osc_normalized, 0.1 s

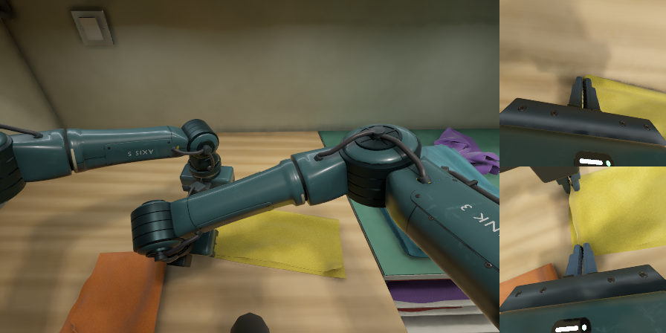R 407 109 818, 44 -9 -90, -13 -99 3, 5. L 522 90 815, 7 -4 -100, -14 -99 3, 4. Base. Head 0 40. Camera 113 0 1284, 77 0 -64, 0 -100 0

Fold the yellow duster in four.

[-0.006, -0.011, 0.033, 0.000, 0.000, 0.000, 0.87, -0.001, -0.007, 0.026, 0.000, 0.000, 0.000, 0.88, 0.000, 0.000, 0.000, 0.000, 0.000]
